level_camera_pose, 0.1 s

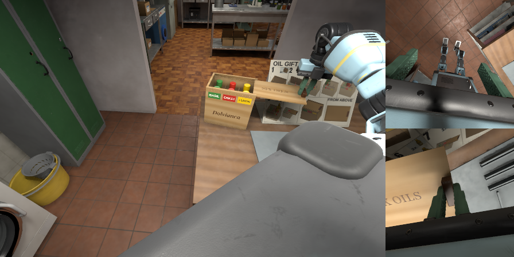R 451 365 592, 1 100 0, 95 -1 -31, 15. L -312 53 176, 0 100 0, 84 0 54, 110. Base. Head -33 44. Camera 1436, 0 70 72, 100 0 0
R613591398501600500595499469015 L422513294500600500584500554110 B500500500 E500500

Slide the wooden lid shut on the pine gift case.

R610592399501600500595499469000 E501499
